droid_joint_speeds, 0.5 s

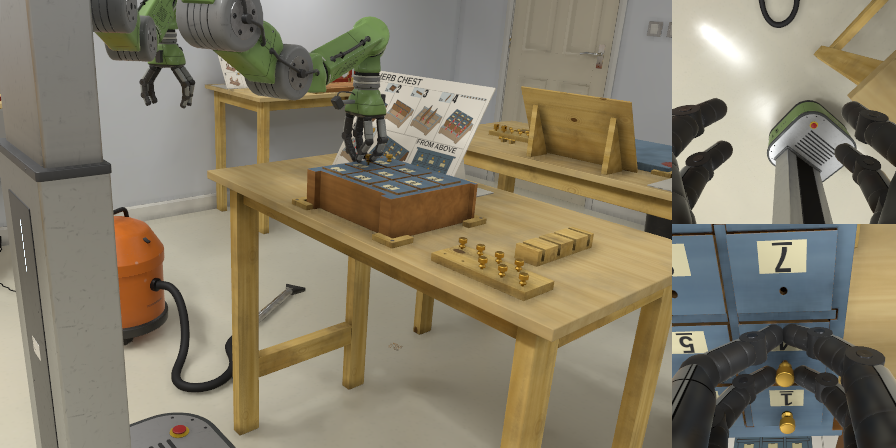R joints -18 9 37 60 130 134 58, 536 -52 117, 0 0 -100, 0 100 0, 0, tips 18 -7 146, 18 6 146, -18 14 147, -18 -13 147. L joints 52 -21 75 56 123 144 -159, 325 513 175, 0 0 -100, 64 -77 0, 83, tips 18 49 146, 18 -50 146, -18 -49 147, -18 50 147. Torso joints 811. Base. Camera -399 -1126 435, 59 74 -32, 79 -62 4

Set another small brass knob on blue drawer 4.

[0.00, 0.01, -0.03, 0.00, 0.03, -0.04, 0.03, 0.90, 0.000, -0.024, 0.003, 0.000, 0.026, 0.004, 0.000, 0.018, 0.003, 0.000, -0.019, 0.003, 0.00, 0.00, 0.00, 0.00, 0.00, 0.00, 0.00, 0.34, 0.000, 0.000, 0.000, 0.000, 0.000, 0.000, 0.000, 0.000, 0.000, 0.000, 0.000, 0.000, 0.000, 0.000, 0.000, 0.000]
